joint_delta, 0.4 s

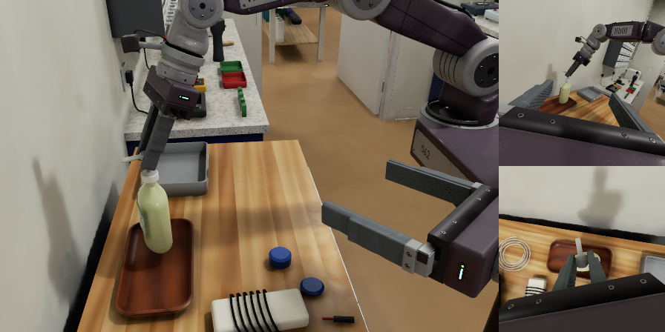R joints -7 53 47 8 55 163, 667 -84 1156, 41 16 -90, 36 -93 0, 23. L joints 50 29 135 76 90 16, 390 185 1243, 60 -80 -7, -80 -60 1, 110. Torso joints 793. Camera 560 573 1518, -9 -86 -51, -99 11 -1

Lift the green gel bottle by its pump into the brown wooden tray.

R497496532502471498478
